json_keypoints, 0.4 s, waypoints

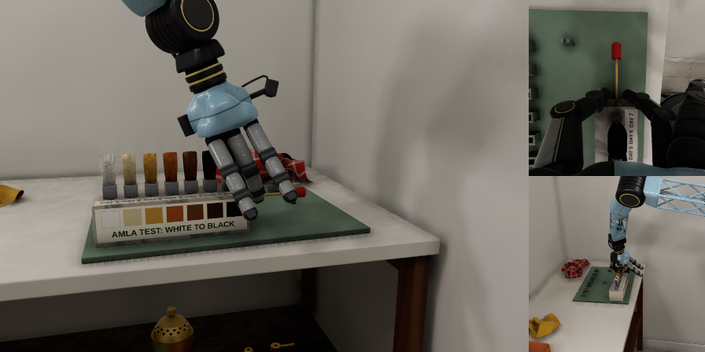R 563 -535 72, -10 -36 -93, -96 27 0, 18, tips 0 -21 175, 30 119 162, 0 20 176, -30 123 159. Camera -51 -203 246, 85 -49 -22, -50 -87 0
{"arm": {"points": [575.0, -491.3, 183.6, 580.9, -539.5, 72.3, 544.5, -529.5, 72.4], "thumb": [0.0, -21.3, 174.6], "index": [30.3, 119.4, 161.7], "middle": [0.0, 19.7, 176.5], "ring": [-30.3, 123.0, 158.6]}}

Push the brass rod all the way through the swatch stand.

{"arm": {"points": [573.8, -497.9, 195.4, 579.3, -547.5, 84.7, 543.0, -537.4, 84.8], "thumb": [0.0, -21.3, 175.9], "index": [30.3, 124.4, 157.0], "middle": [0.0, 19.7, 177.9], "ring": [-30.3, 124.0, 156.9]}}
